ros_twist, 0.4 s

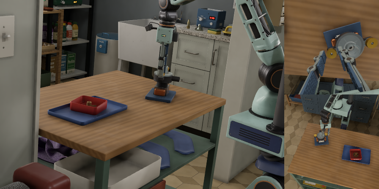R 505 64 1013, 0 0 -100, 48 -88 0, 36. Base. Camera -704 1561 1469, 63 -72 -28, -73 -67 10

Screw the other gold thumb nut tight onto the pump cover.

twist: {linear: {x: -0.010, y: -0.003, z: 0.077}, angular: {x: 0.00, y: -0.17, z: 0.26}}
gripper: {position: 0.070}
cmd_vel: {linear: {x: 0.000, y: 0.000}, angular: {z: 0.000}}
